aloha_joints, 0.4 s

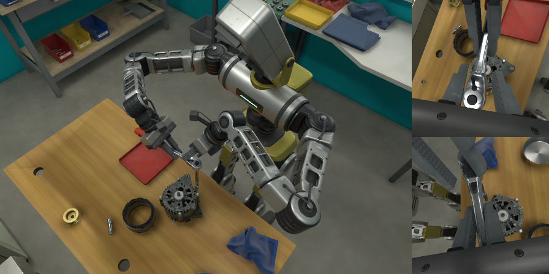R joints 80 47 -69 109 -64 76 -43, 382 -63 354, -17 62 -76, 97 26 0, 13. L joints 96 28 -76 131 -107 82 23, 360 -17 383, 44 -40 -80, -90 -24 -37, 34. Torso joints 473. Base. Camera 655 383 1176, -39 -43 -82, -74 68 0
[1.668, 0.491, -1.319, 2.280, -1.868, 1.427, 0.404, 0.31, 1.401, 0.816, -1.199, 1.910, -1.121, 1.326, -0.755, 0.12, 0.473, 0.000, 0.000, 0.000]

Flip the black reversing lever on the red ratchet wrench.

[1.649, 0.490, -1.339, 2.289, -1.901, 1.418, 0.414, 0.31, 1.402, 0.817, -1.197, 1.910, -1.118, 1.326, -0.755, 0.00, 0.473, 0.000, 0.000, 0.000]
